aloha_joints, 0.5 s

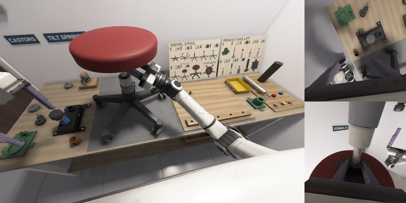R joints 29 19 -32 96 138 -24 84, 567 29 356, 45 79 41, -87 50 1, 50. L joints 87 71 -72 112 95 -104 113, 401 350 237, 0 0 -100, 95 -31 0, 128. Torso joints 345. Base. Head -12 50. Camera 146 -16 559, 63 -13 -77, -21 -98 0
[1.526, 1.239, -1.262, 1.958, 1.656, -1.820, 1.979, 1.00, 0.498, 0.326, -0.563, 1.671, 2.403, -0.421, 1.464, 0.39, 0.345, 0.000, 0.000, 0.000, -0.210, 0.873]

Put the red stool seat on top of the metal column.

[1.525, 1.241, -1.261, 1.960, 1.656, -1.819, 1.979, 1.00, 0.454, 0.280, -0.528, 1.629, 2.407, -0.478, 1.402, 0.31, 0.345, 0.000, 0.000, 0.000, -0.207, 0.872]
